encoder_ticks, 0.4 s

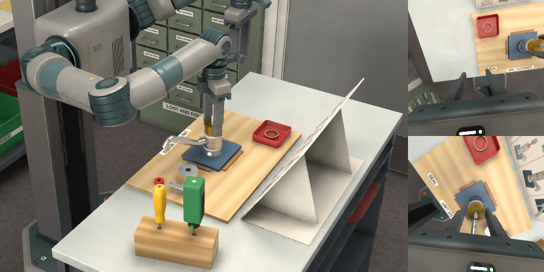R joints 104 27 -86 105 -76 96 -155, 553 -83 110, 0 0 -100, 81 -59 0, 57. L joints 119 38 -89 111 -62 99 -104, 500 168 210, 0 0 -100, 1 -100 0, 58. Torso joints 596. Camera 1344 -1508 1150, -42 72 -55, 86 51 1
3226,2357,1066,3244,1186,3142,290,57,3403,2484,1030,3311,1343,3170,863,58,596

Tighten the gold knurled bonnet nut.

3226,2358,1067,3246,1184,3142,286,36,3403,2484,1030,3311,1343,3170,863,58,596
